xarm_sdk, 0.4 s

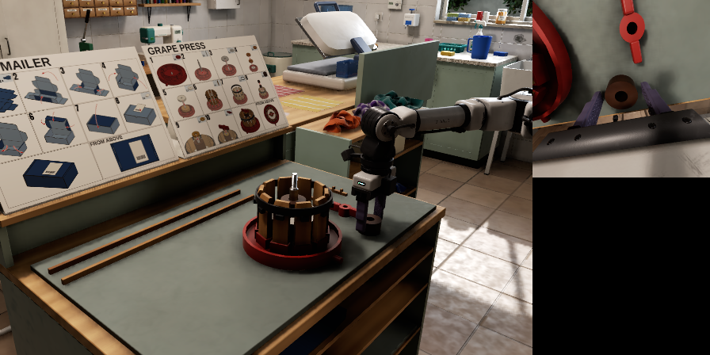R 634 -14 919, 0 1 -100, 0 -100 -1, 68. Base. Camera 182 882 1412, 60 -71 -37, -76 -65 2
arm.set_servo_cartesian([634.5, -13.9, 918.6, -179.6, -0.1, 0.1])
arm.set_gripper_position(523)
base.move(0.0, 0.0, 0.0)

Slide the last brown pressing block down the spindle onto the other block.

arm.set_servo_cartesian([634.2, -14.2, 917.5, -179.6, -0.1, 0.1])
arm.set_gripper_position(214)
base.move(0.0, 0.1, 0.0)
